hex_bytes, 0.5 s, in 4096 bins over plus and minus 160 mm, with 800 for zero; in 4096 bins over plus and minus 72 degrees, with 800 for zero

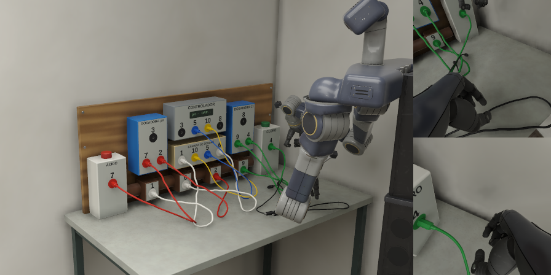R 385 614 2120, -26 96 11, 81 16 56, 13, tips 17 27 106, 17 67 108, 6 43 74, -10 40 66, -21 39 60. L 428 716 1821, 38 91 16, 40 0 -92, 4, tips 15 -33 125, 16 -60 125, 6 -43 74, -10 -40 66, -21 -39 59. Base. Camera 769, 0 26 97, 100 -1 0

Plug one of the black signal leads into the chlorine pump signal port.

800800800800800800DBB8008008008008008008008008008008008008008008002D27105558357FA78CF46800800800800800800800800800800800800800800800800800800
